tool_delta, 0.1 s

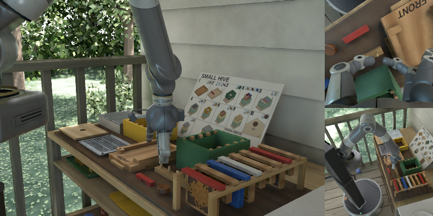R -1 383 974, -1 100 9, -11 -9 99, 19, tips 0 -23 158, 30 122 159, 0 20 160, -30 122 159. Base. Camera 445, 0 23 97, 100 0 0

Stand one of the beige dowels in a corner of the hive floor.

R501499509500500500499t500500500i500503497m500500500r500503498 B500500500
